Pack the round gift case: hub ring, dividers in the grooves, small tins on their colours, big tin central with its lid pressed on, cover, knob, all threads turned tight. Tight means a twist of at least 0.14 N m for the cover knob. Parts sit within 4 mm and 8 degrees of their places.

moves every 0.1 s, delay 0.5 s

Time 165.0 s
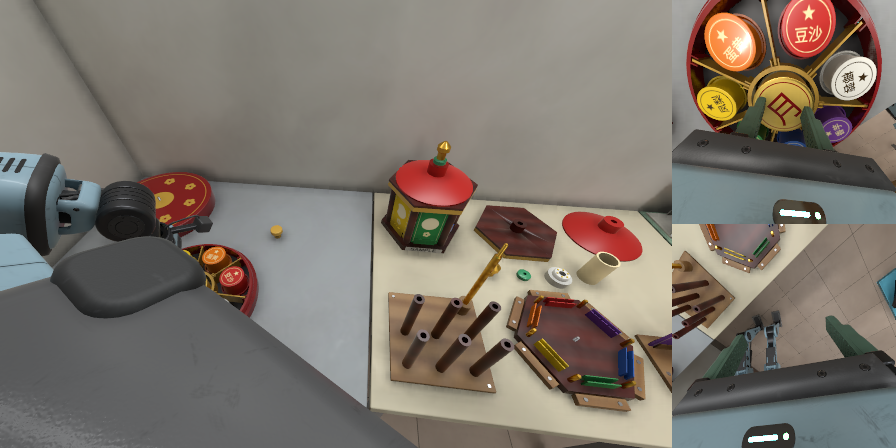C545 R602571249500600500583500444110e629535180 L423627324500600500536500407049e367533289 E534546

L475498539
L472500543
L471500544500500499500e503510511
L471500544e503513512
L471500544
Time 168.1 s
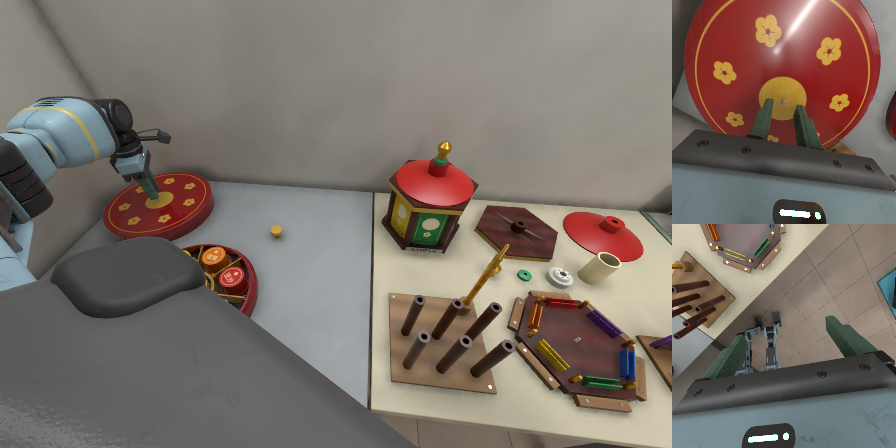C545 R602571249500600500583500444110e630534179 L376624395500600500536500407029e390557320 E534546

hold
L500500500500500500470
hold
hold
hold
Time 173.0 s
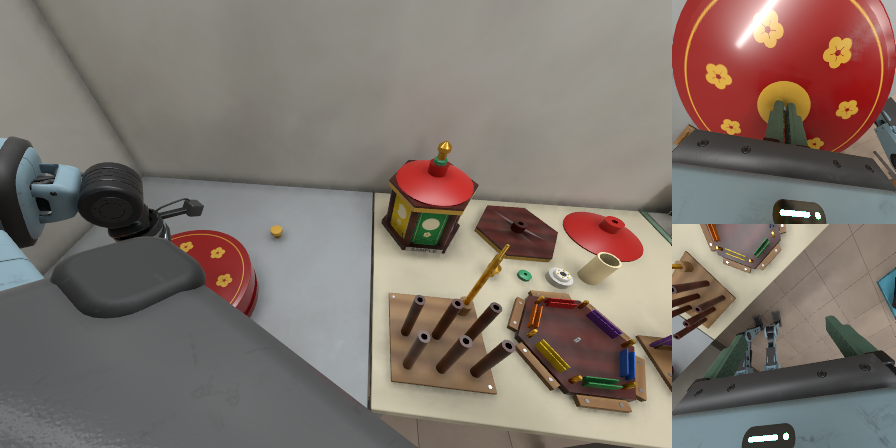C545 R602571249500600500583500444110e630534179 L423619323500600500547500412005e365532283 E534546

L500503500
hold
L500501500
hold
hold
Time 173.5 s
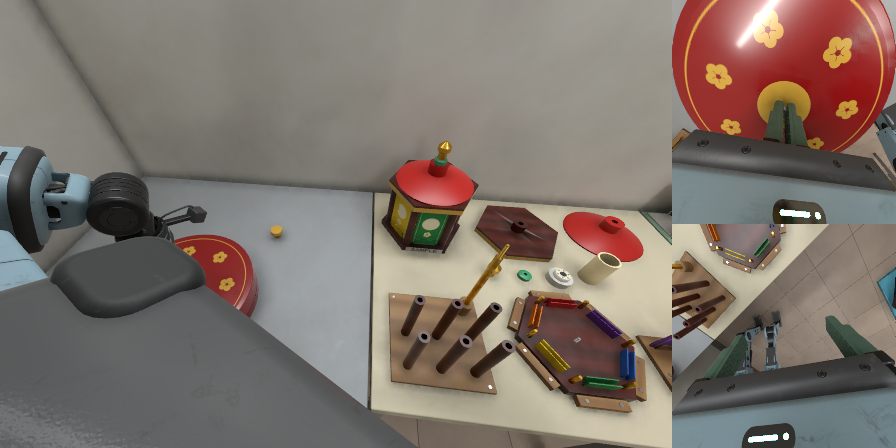C545 R602571249500600500583500444110e630534179 L423624323500600500548500412005e366533285 E534546

L500502500500500500515
hold
L500501500
hold
L500498500500500500532
L501495500
L503492503500499500500
L510494512500495500500
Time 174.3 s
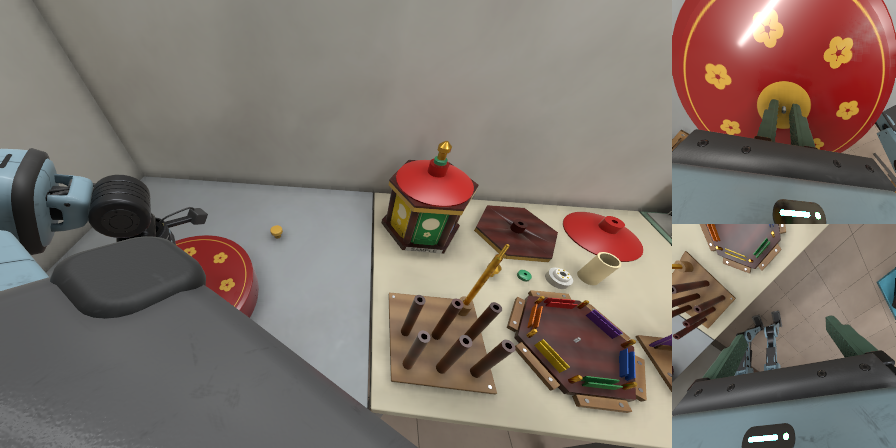C545 R602571249500600500583500444110e630534179 L423624323500600500548500412020e366533286 E534546

L518498521500490500500
L527500531500486500500
L533500538500483500500
L535500541500482500500
L535499541500482500500
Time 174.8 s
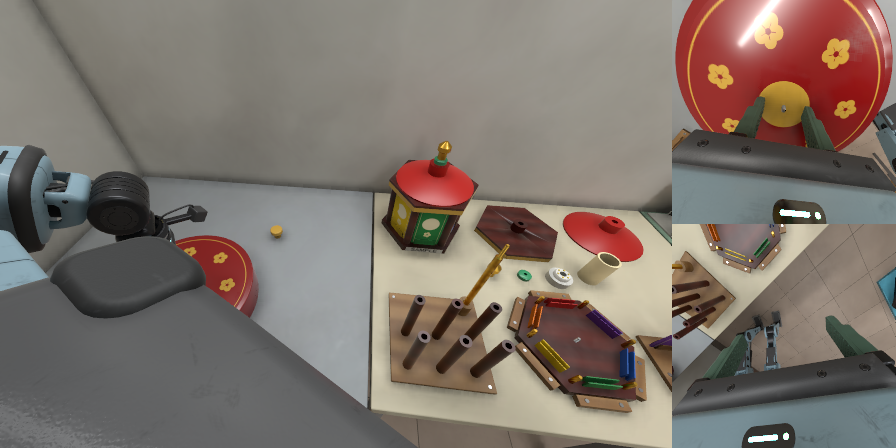C545 R602571249500600500583500444110e630534179 L424622324500600500550500413052e366534287 E534546

L535499541500482500500
L535500540501481500500
L534500539501482500500e535519532
L533499538501483500500e534514528
L528500533501486500500
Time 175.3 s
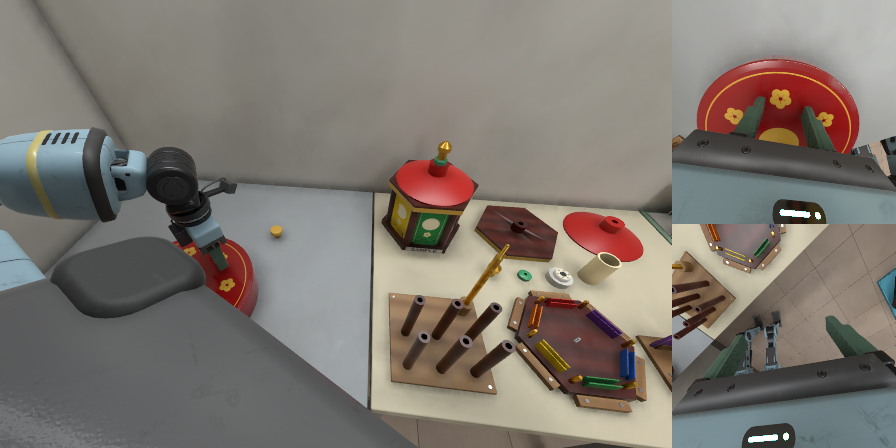C545 R602571249500600500583500444110e630534179 L438622340500600500570500428052e374545303 E534546

L520504523500489500500
L511508513500494500500
L504512505
L500514501501500500500
L500512500
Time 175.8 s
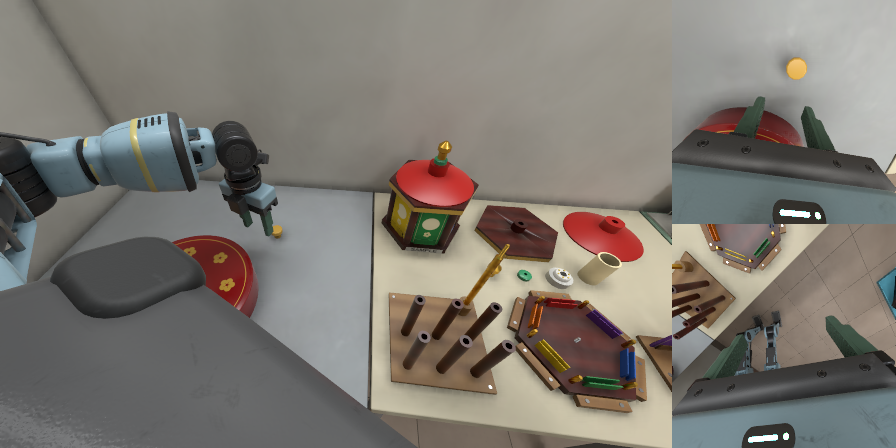C545 R602571249500600500583500444110e630534179 L459622364500600500591500458052e395558324 E534546

L500508500
L500505500
hold
hold
L500501500
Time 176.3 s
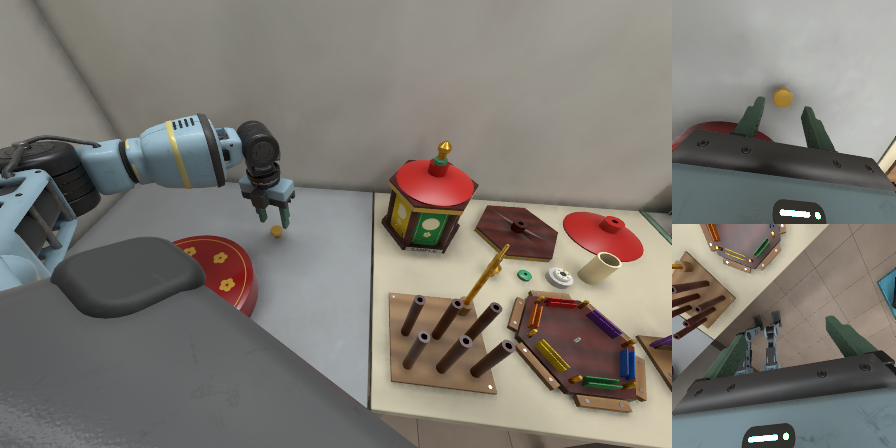C545 R602571249500600500583500444110e630534179 L463627369500600500594500466052e399561326 E534546

L499503500
L499506500
L499510501
L499512501
L500510501
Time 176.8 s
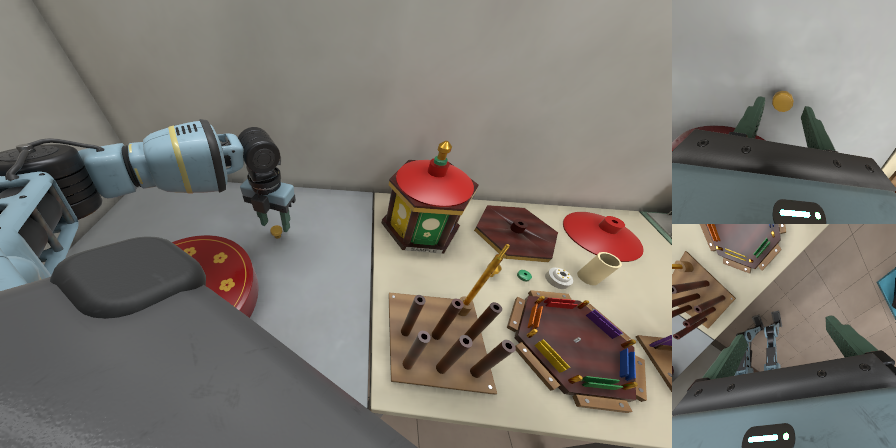C545 R602571249500600500583500444110e630534179 L463629369500600500594500466052e399562326 E534546

L500506500
L500503499
hold
hold
L500500500500500500460
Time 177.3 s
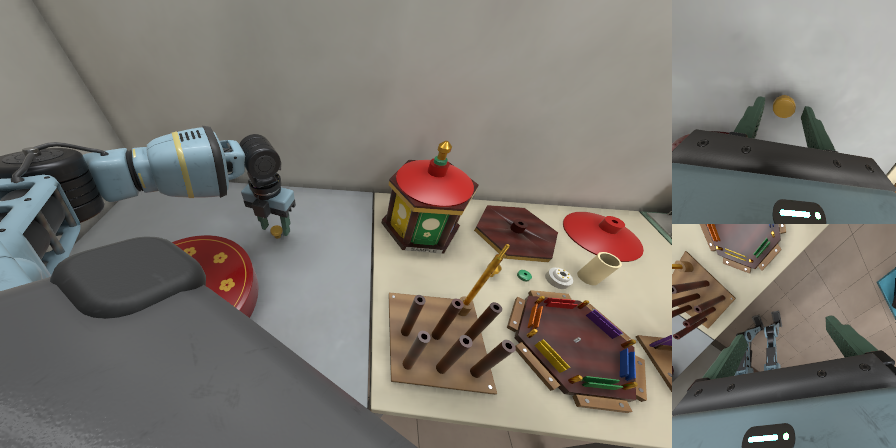C545 R602571249500600500583500444110e630534179 L462634369500600500594500466052e400563326 E534546

L500500500500500500460
L500500500500500500460
L500500500500500500466
hold
hold
L500490500
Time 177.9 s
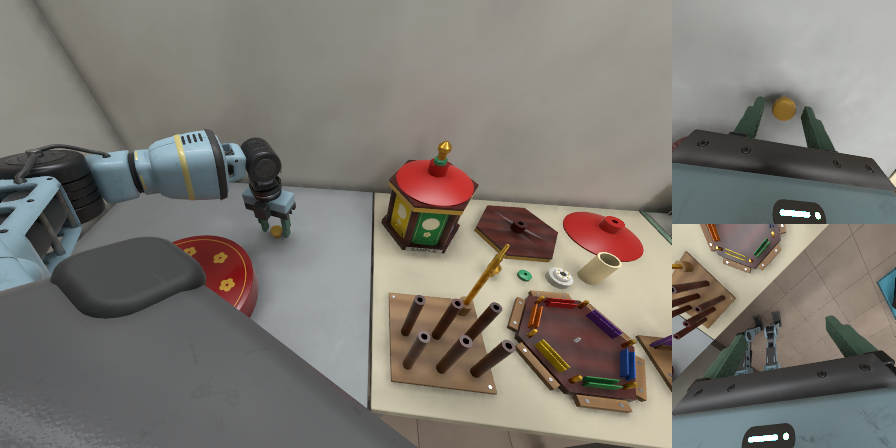C545 R602571249500600500583500444110e630534179 L462635369500600500594500466041e400564326 E534546

L500479500
L500467500
L499460499500499500500
L495460495499497500500
L490467488499495500500
L480480476500490500500
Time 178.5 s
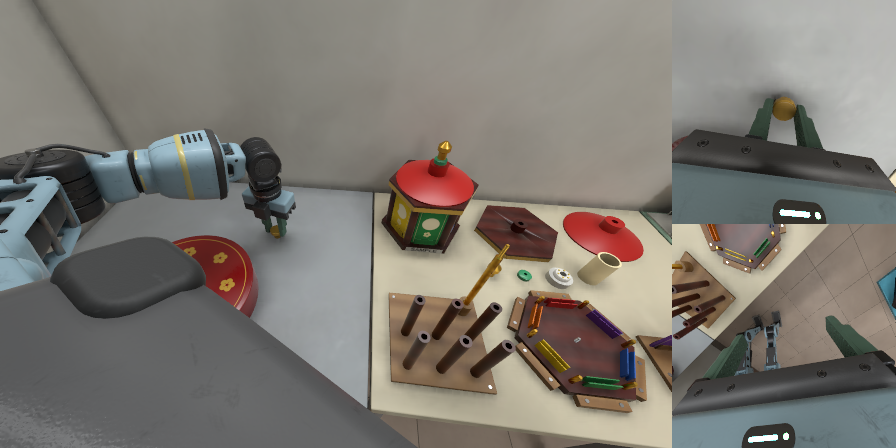C545 R602571249500600500583500444110e630534179 L462632369500600500594500466030e399562326 E534546

L471492466500485500500
L465498459500482500500
L464500457499481500500
L464501457499480499500
L464501458499481499500e467475456
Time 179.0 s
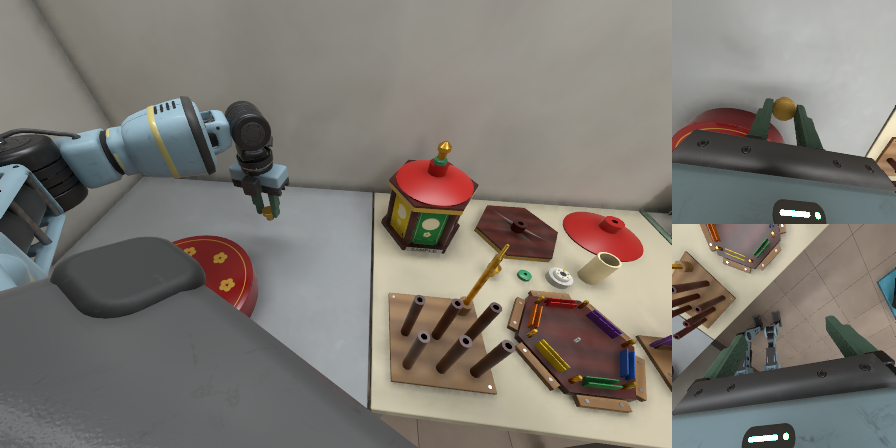C545 R602571249500600500583500444110e629534179 L459613365500600500596500471030e392556322 E534546

L464501457500481500500
L465500458500481500500
L469501463499484500500
L475502470499487500500
L485504482499492500500
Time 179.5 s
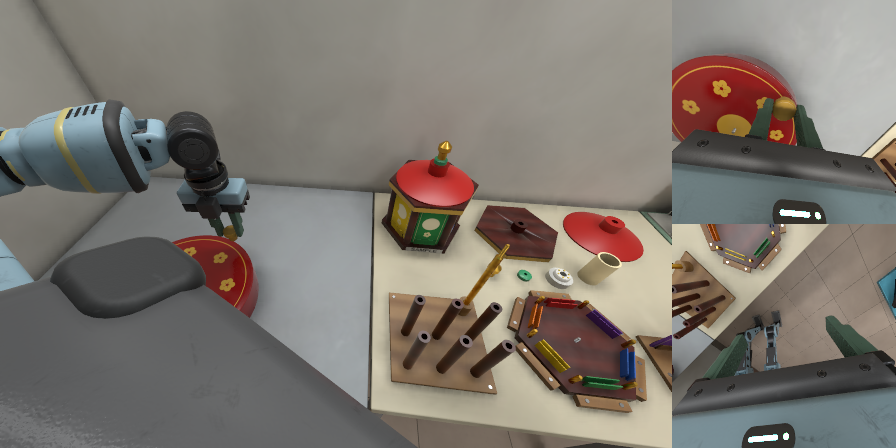C545 R602571249500600500583500444110e630534179 L440612343500600500600500505030e373544302 E534546

L493506492500496500500
L498508498
L500507500
L500505501
L500503501
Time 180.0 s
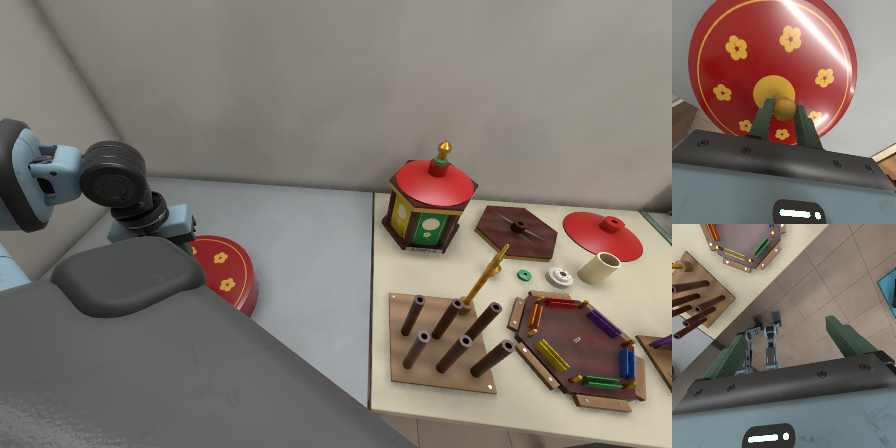C545 R602571249500600500583500444110e630534179 L424613324500600500594500534030e364533281 E534546

hold
hold
L500500500
hold
hold
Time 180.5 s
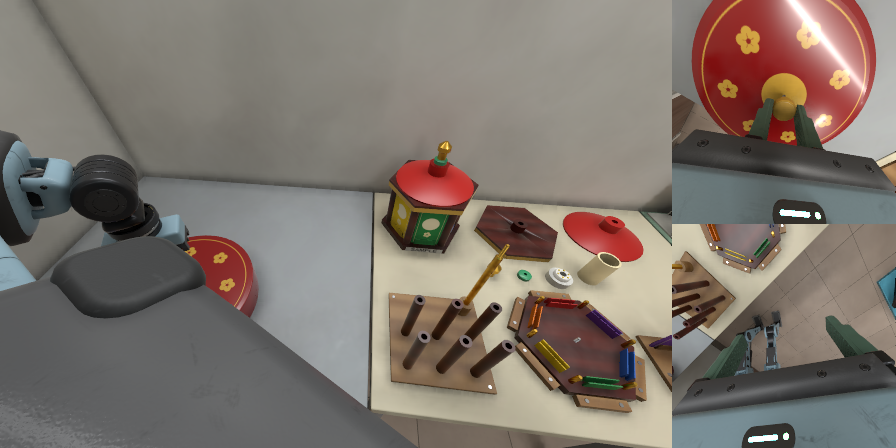C545 R602571249500600500583500444110e630534179 L423616323500600500593500536030e365532281 E534546

L500501500
hold
L499502500
hold
L500503500
L500504500
L500505500e500505501
L500506501
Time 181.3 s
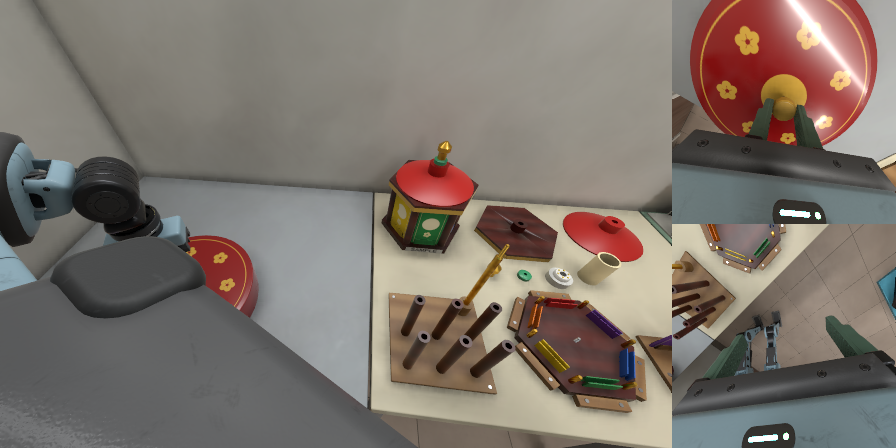C545 R602571249500600500583500444110e630534179 L423617323500600500593500536030e365532282 E534546

L500505501
L500503500
hold
hold
hold
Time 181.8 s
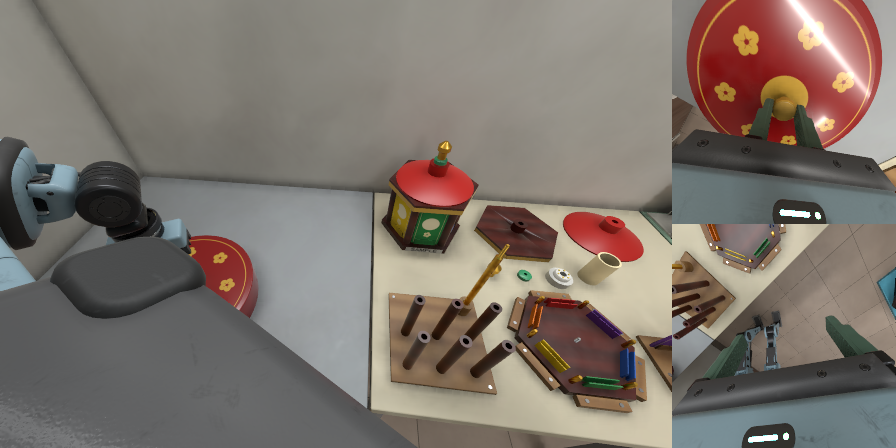C545 R602571249500600500583500444110e630534179 L423619323500600500593500536030e365534282 E534546

L500502500500513500500
L500503500500528500500
L500503500500540500500
L500504500500548500500e501500502
L500504500500552500500e500501501
L500504500500554500500e501500502
L500504500500553500500e502499503
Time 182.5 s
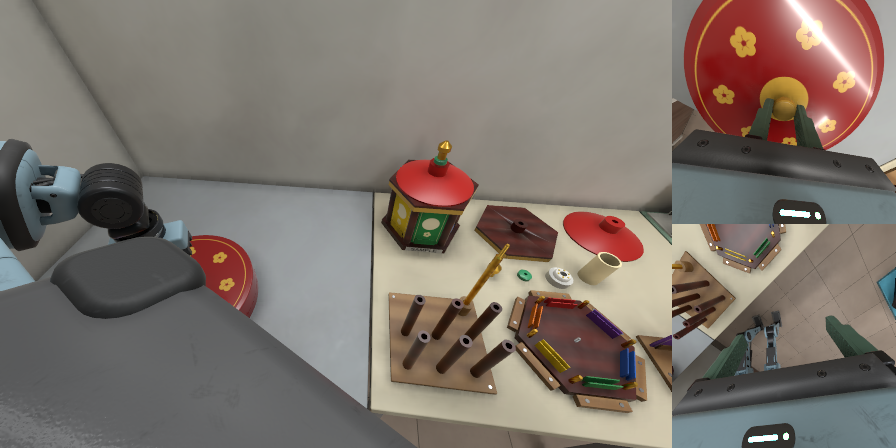C545 R602571249500600500583500444110e630534179 L423619323500600500596500529030e365533283 E534546

L500504500500553501500e501499503
L500504500500554501500e501499503
L500504500500554501500e501499503
L500504500500553500500e502498503
L500504500500553500500e502498503
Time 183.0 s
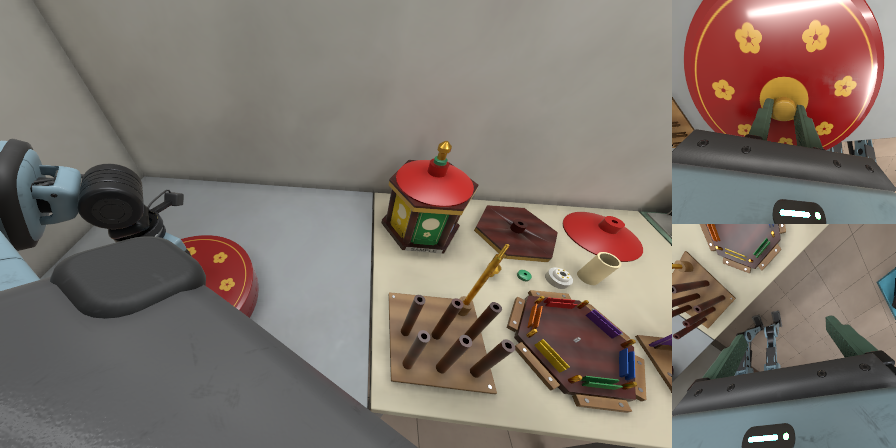C545 R602571249500600500583500444110e630534179 L423619323500600501579500439030e365532283 E534546

L500504500500553500500e501499502
L500504500500553500500e501499502
L500504500500553500500e501499502
L500504500500553500500e501499502
L500504500500554500500e502499503
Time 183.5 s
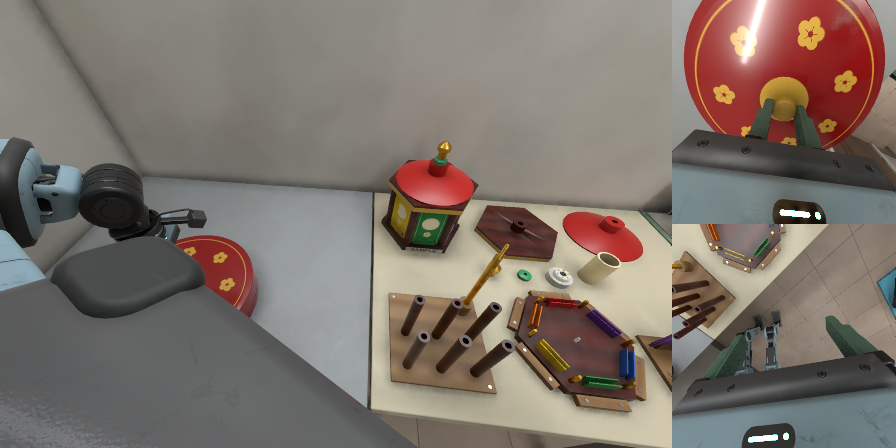C545 R602571249500600500583500444110e630534179 L423619323500600500503500400030e365532284 E534546

L500504500500553500500e501499503
L500504500500553500500e501499503
L501504500500554501500e501499504
L501504500500553500500e502499503
L500503500500551500500e502499502
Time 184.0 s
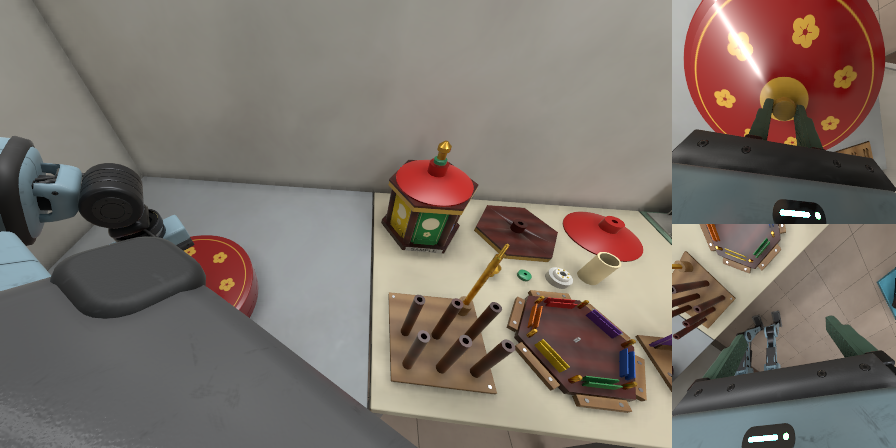C545 R602571249500600500583500444110e629534179 L423619323500600500414500449030e366530284 E534546

L500503500500544500500
L500502500500535500512
L500502500500520500500
L500502500500508500500
hold
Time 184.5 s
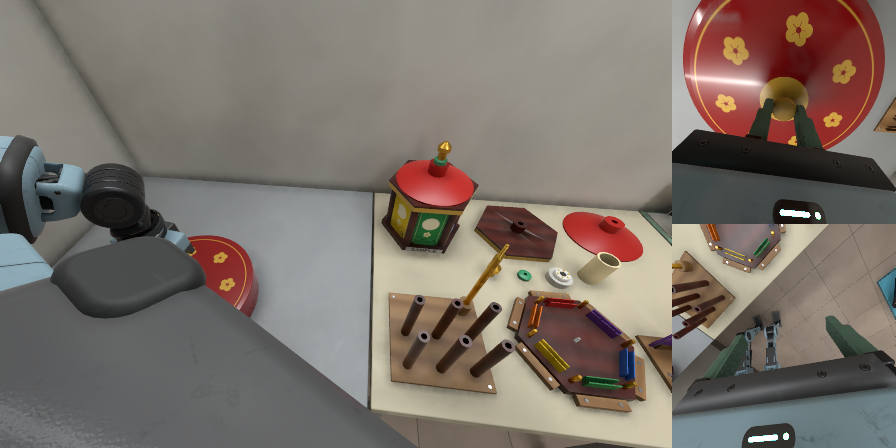C545 R602571249500600500583500444110e630534179 L423619323500600500410500543030e366529285 E534546

L500499500500498500500
L500499500500487500500
L500500500500474500500
L500500500500461500500e499504499
L500500500500453500500
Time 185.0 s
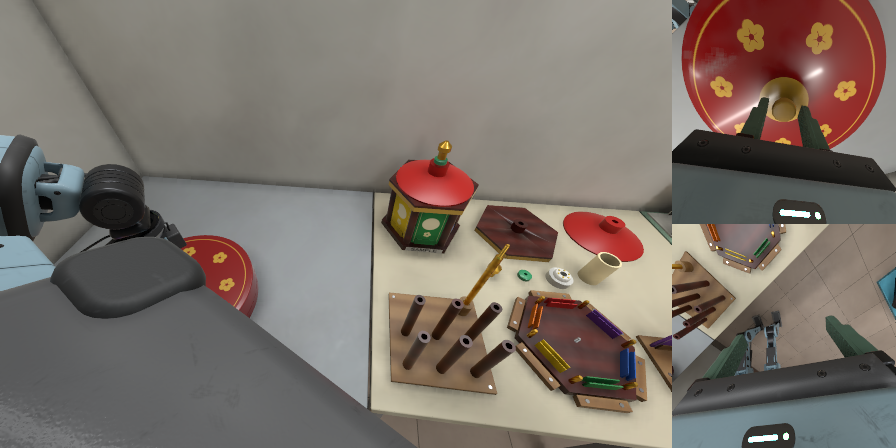C545 R602571249500600500583500444110e630534179 L423620323500600500435500576042e367528285 E534546

L500500500500448500500
L500500500500448500500e498503499
L500500500500448500500
L500500500500449500500
L500501500500448500500
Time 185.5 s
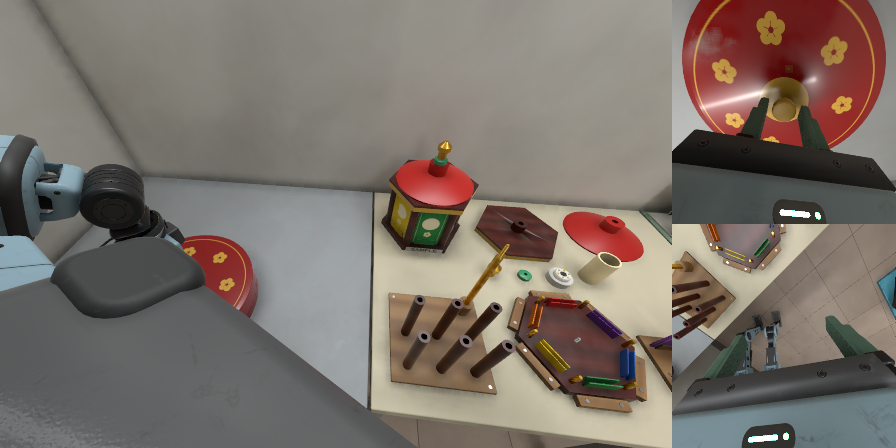C545 R602571249500600500583500444110e630534179 L423620323500600500408500540042e366529285 E534546

L500500500500448500500e499504498
L500500500500448500500
L500499499500448500500
L500499500500448500500e499502499
L500500500500448500500
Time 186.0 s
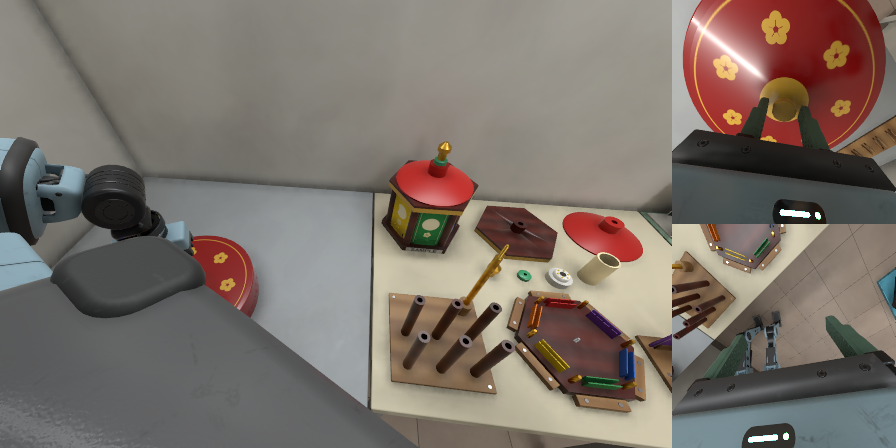C545 R602571249500600500583500444110e630534179 L423620323500600500415500448042e366530285 E534546

L500501500500448500500
L500500500500448500500e498503499
L500500500500447500500
L500500500500447500500
L500501500500448500500
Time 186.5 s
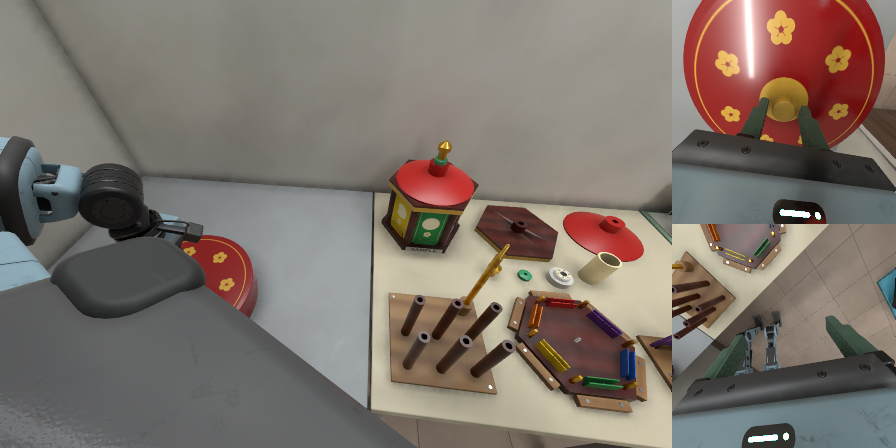C545 R602571249500600500583500444110e630534179 L423619323500600500485500401042e366531284 E534546

L500500500500448499500e499503497
L500499500500448499500
L500499500500448500500
L500500500500448500500e499503499
L500500500500449500500
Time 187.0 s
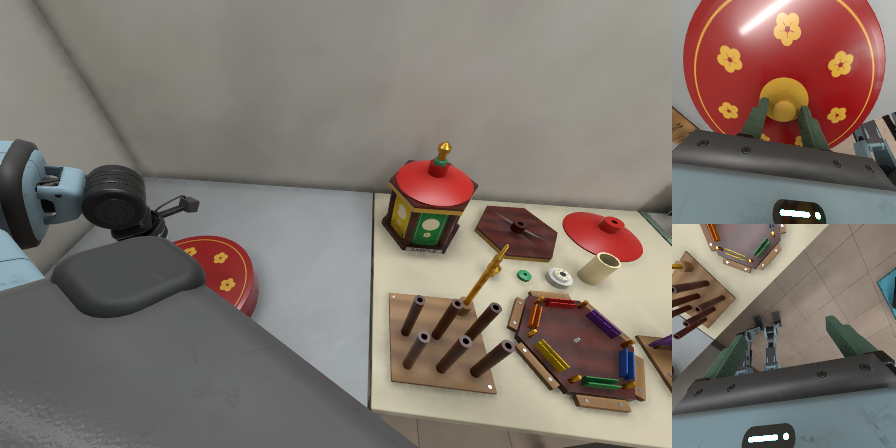C545 R602571249500600500583500444110e630534179 L423620323500600500580500440042e366532284 E534546

L500500500500447500500
L500500499500448500500e499502499
L500500500500457500500
L500500500500467500500
L500500500500481500500
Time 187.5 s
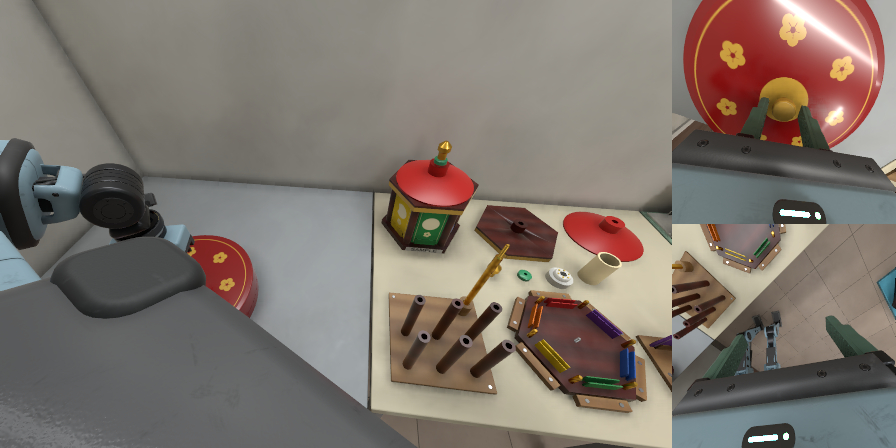C545 R602571249500600500583500444110e630534179 L423619323500600500595500531042e365534283 E534546

L500500500500493500500
hold
L500500500500500500460
L500500500500500500460
L500500500500500500463
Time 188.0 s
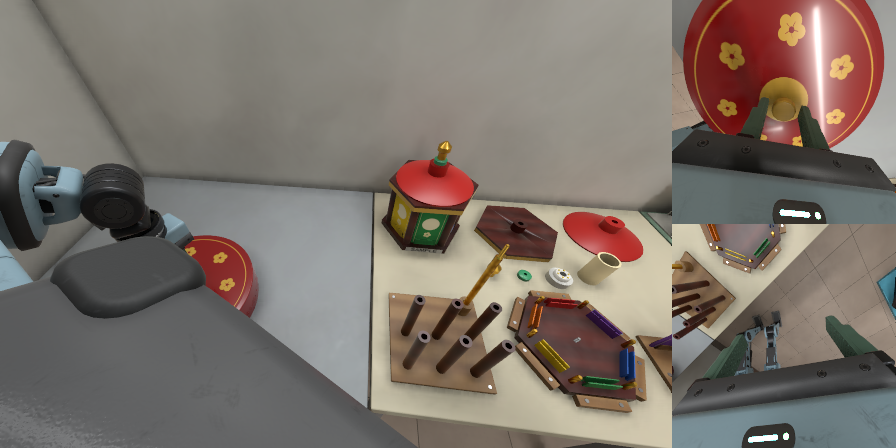C545 R602571249500600500583500444110e630534179 L423620323500600500546500589042e365534283 E534546

hold
hold
hold
L500501500500513500500
L500502500500528500500e500501500
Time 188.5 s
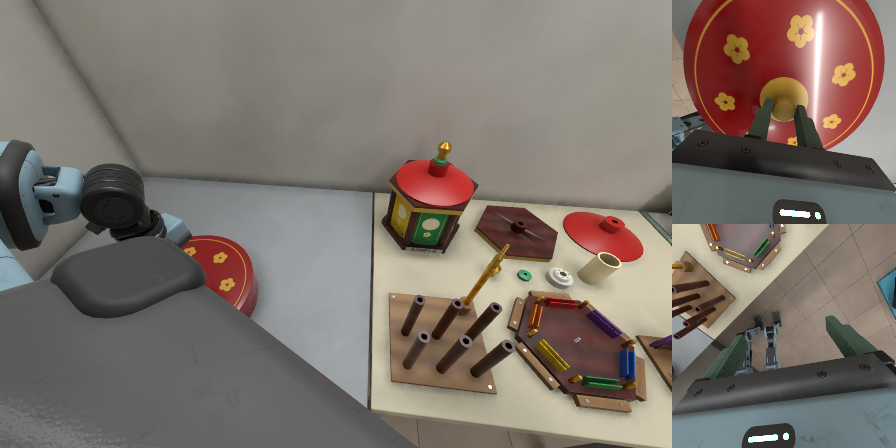C545 R602571249500600500583500444110e630534179 L423620323500600500543500590030e365534283 E534546

L500503500500540500500
L500503500500548500500
L500504500500552500500e500499501
L500504500500553500500e500500501
L500504500500553500500e501499502
L500504500500553500500e501499502
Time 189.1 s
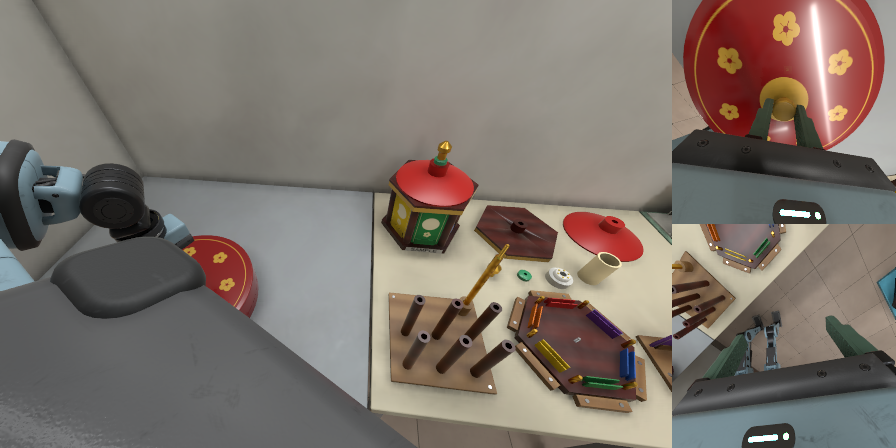C545 R602571249500600500583500444110e629534179 L423619323500600500572500570030e365534283 E534546

L500504500500553500500e501499502
L500504500500553500500e502499503
L500504500500552500500e502499503
L500504500500553500500e501499502
L500504500500553501500e501499503
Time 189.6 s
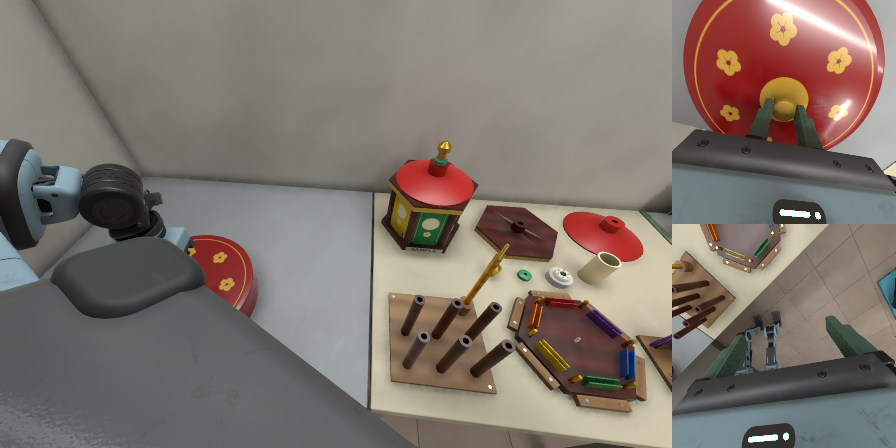C545 R602571249500600500583500444110e629534179 L423619323500600500600500490030e365533283 E534546

L500504500500553501500e501499503
L500504500500554500500e501499503
L500504500500553500500e500498502
L500504500500552500500e502498503
L500504500500553500500e501499502
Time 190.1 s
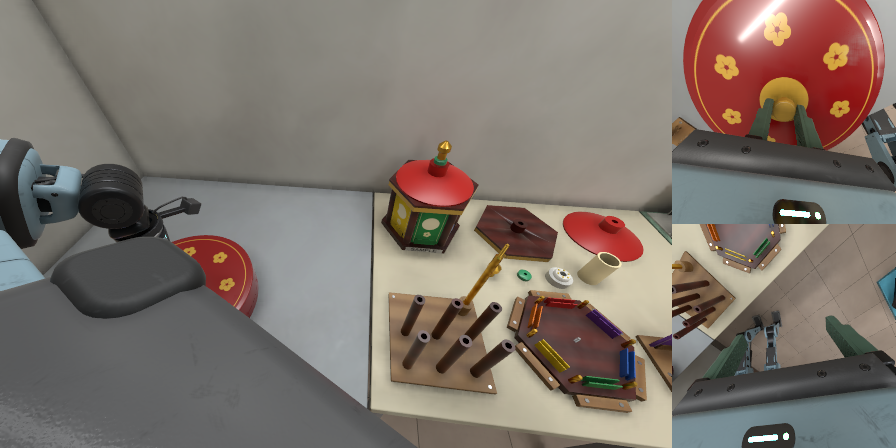C545 R602571249500600500583500444110e629534179 L423619323501600500549500413030e365532283 E534546

L500504500500553500500e501499502
L500503500500553500500e501499502
L500503500500553500500
L500504500500553500500
L500504500500553500500
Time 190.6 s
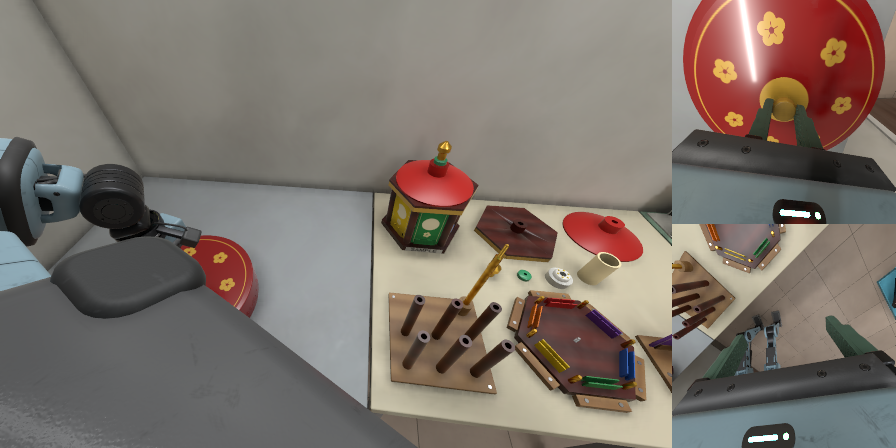C545 R602571249500600500583500444110e629534179 L423620323500600500447500415030e366531284 E534546

L500504500500553500500e501500502
L500504500500553500500e500501501
L500503500500551500500e500500501
L500503500500543500500
L500502500500534500512
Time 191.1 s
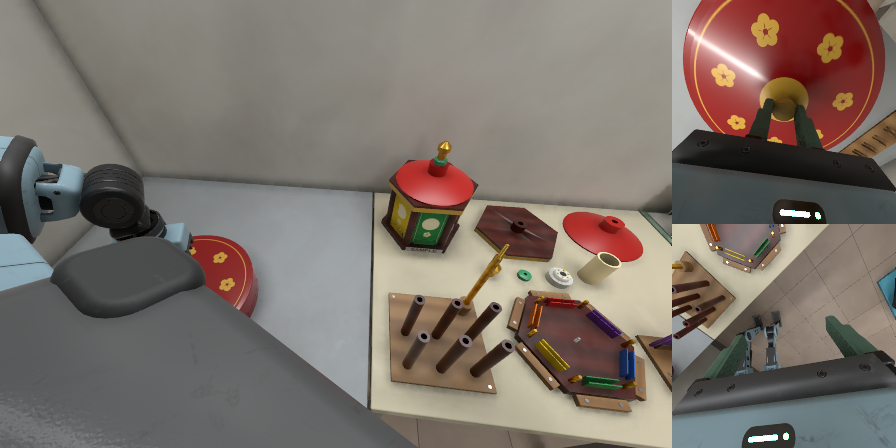C545 R602571249500600500583500444110e629534179 L423620323500600500400500497030e366529285 E534546

L500502500500520500500
hold
hold
L500500500500498500500
L500500500500487500500
